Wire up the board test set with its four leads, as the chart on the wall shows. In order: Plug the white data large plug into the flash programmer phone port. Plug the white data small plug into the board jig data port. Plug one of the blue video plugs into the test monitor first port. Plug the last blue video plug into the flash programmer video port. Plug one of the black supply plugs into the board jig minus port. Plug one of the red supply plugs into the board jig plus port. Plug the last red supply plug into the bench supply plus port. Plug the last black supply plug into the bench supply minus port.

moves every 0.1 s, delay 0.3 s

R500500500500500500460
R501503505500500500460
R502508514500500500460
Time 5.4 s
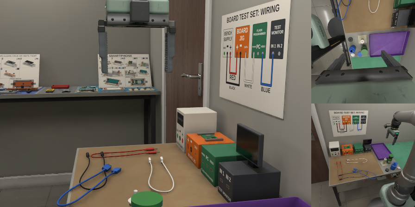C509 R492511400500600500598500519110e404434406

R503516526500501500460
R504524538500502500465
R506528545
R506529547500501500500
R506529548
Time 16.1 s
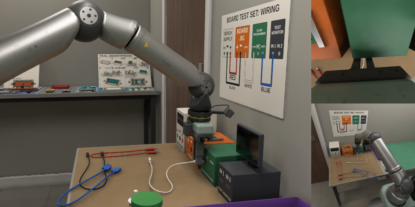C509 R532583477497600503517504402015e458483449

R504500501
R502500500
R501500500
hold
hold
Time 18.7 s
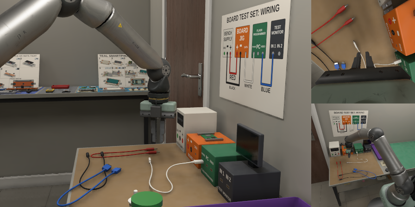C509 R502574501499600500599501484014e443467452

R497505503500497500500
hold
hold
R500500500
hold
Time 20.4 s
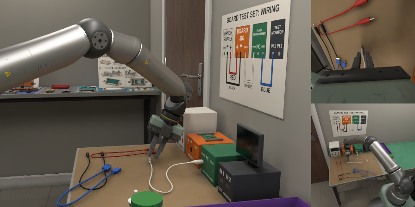C509 R498588504458591497591542507014e461493454

R495504499
R494504499
R494505499500500498500
R496505499501500491500
R497505500501500484500
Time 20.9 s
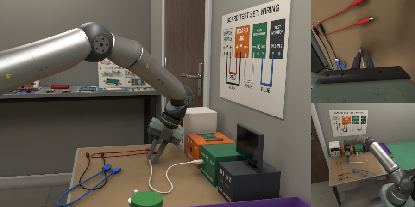C509 R497590504457590497590543507014e462495454

R498503500501500481500
R498502500501500481500
R499501500502500481500
R499499500502500483500
R500499500501500490500
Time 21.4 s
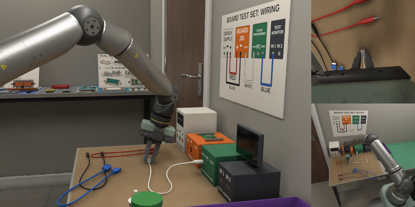C509 R495592504476597498597524507014e455483455

R500500500500500496500
hold
R500499500
hold
hold
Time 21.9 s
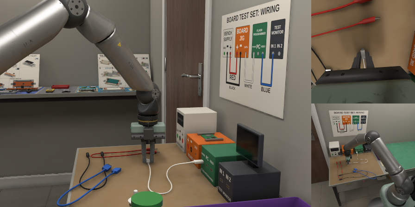C509 R495592504500600500600500507014e445473457

R500500500500500500493
R500500500500500500493
R500500500500500500493
R500500500500500500494
R500501500500500500494
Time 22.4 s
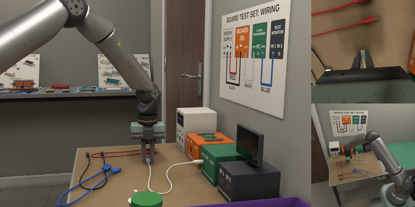C509 R495592504500600500600500507014e445473457

R500503500500500500494
R500505500
R500507500
R500507500
R500507500
hold
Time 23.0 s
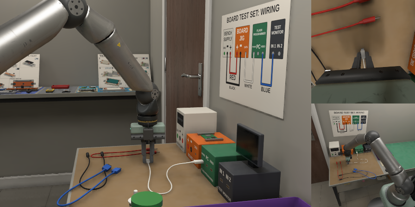C509 R495593504500600500600500507012e445474457

hold
R501502500
R501497500500501500500
R504484498500503500500
R507472497500506500500
R511467495500511500500
R514469494500516500500
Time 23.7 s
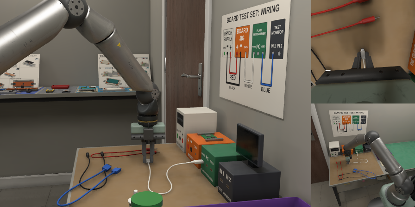C509 R495592504500600500600500506012e445474457

R516478493500525500500
R518489492500534500500
R518497493500539500500
R518499493499541499500
R518500492499542499500
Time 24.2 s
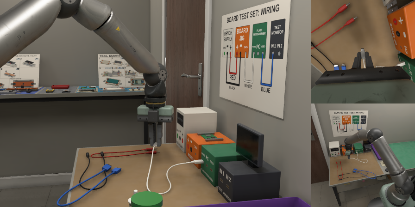C509 R503577500501600500596500472012e442468454

R518500492500541499500
R520503491500538499500
R521505491500533500500
R522509493500523500500
R522513495500513500500
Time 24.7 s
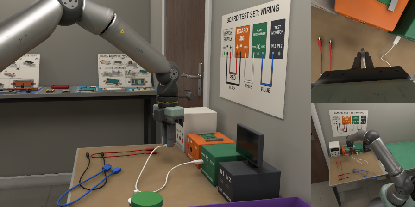C509 R513576496501600498548498412012e443472458

R519514499500506500500
R515511501
R510506501
R506502501
hold
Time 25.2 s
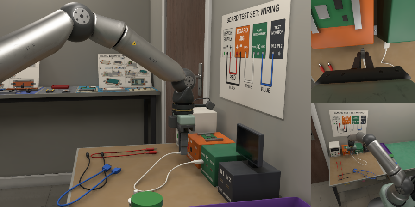C509 R524582493500600498518498402012e449482460

hold
R500501500
hold
hold
hold
R502500500499501499500
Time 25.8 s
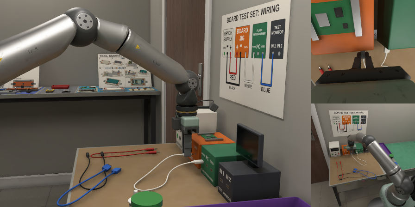C509 R526583494501600498518498402012e452485461

R504500501
R505500501499501499500
R505500500
R506500502
R509500502
R511500502
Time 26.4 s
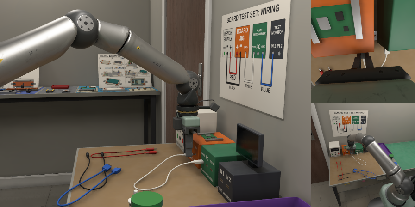C509 R528583494502600497517496402012e452486461

R512500502
R509500502
hold
R505501501
R502501500
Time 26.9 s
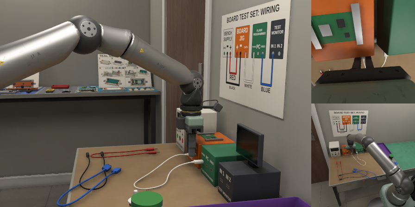C509 R530583494500600496517496402012e454490461

R500500500
R499500499
hold
R499500499
hold
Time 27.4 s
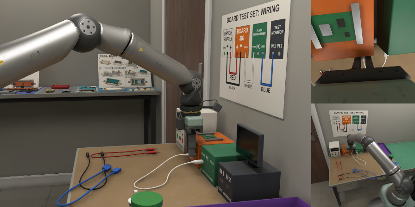C509 R530583494502600497517496402012e453489461

hold
R498500499500500501512
hold
hold
hold
R500498500
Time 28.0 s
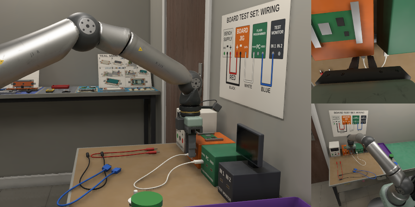C509 R529583494502600497517497402024e453488461

R500496500
R496489500
R490479499
R480476496500496500504
R467481494500491500500
R456488493500485500500
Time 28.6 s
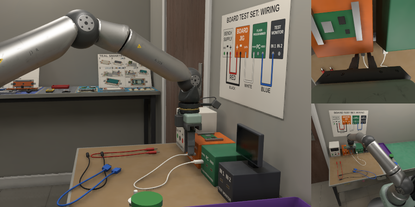C509 R528580494502600497517497402024e452486461

R449495491500477501500
R446500490500470501500
R445501491500466501500
R446501491500465502500
R447503491500466502500
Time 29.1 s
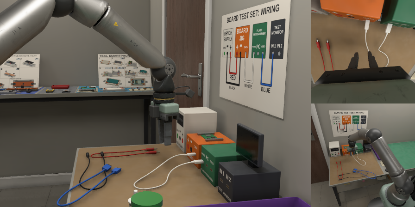C509 R506573490502600498545497411028e439467457

R454507491500471501500
R463512493500478501500
R475515496500485502500
R484512497500492501500
R492508498500496500500
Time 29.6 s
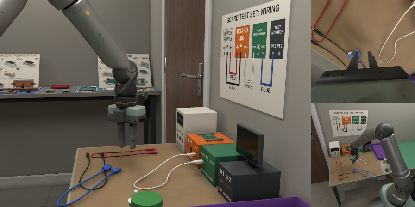C509 R478575486501600500588499453028e427452448

R497503500
hold
R500500500
hold
hold
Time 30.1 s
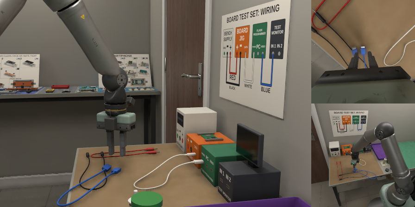C509 R472580485501600500593500464028e426452447

R499509496
R499519493
R499522494500500501500
R499521495
R500517497
R500512499
R500508500
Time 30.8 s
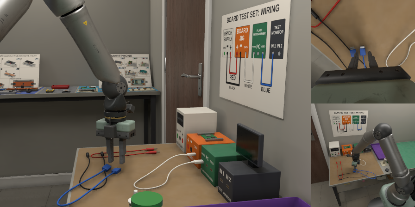C509 R471586483500600500593500464028e430454449

R498508500
R499504501
R498501501
hold
hold
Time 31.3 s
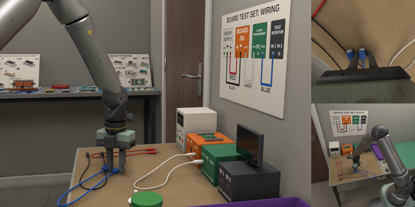C509 R471593482499600500593500464028e433458451

R499501500500501500472
hold
hold
hold
hold
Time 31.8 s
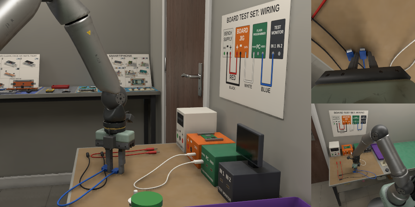C509 R470593482500600500593500464020e432458452

hold
R501497500
R502491499
R505481496500502500500
R510473493500505500500
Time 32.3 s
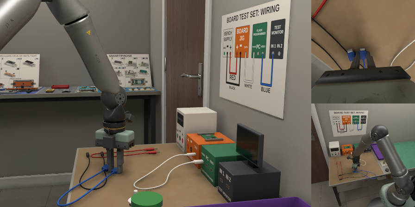C509 R470593482500600500593500464019e432458452

R516470489500508500500
R522472485500511500500
R531481478500516501500
R539491473500520501500
R543498470499522500500
